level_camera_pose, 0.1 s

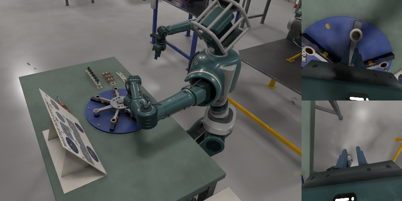R 85 836 1640, -10 98 18, 54 -10 84, 28. L -54 902 1073, 0 100 0, -73 0 -69, 14. Base. Camera 955, 3 60 80, 100 -4 0
R521709660490598518554490584028 L486725518500600500427500431014 B500500500

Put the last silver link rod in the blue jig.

L486725519500600500427500431000
